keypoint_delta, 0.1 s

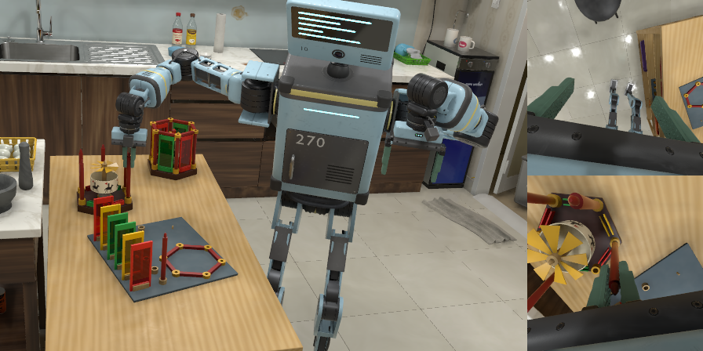R -361 853 1907, 0 100 0, 100 0 9, 13. L 422 565 1380, 0 100 0, -99 0 15, 110. Base. Camera 1025, 5 41 91, 99 -11 0

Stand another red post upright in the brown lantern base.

R500504499506500501494500499 L500500500 B500500500
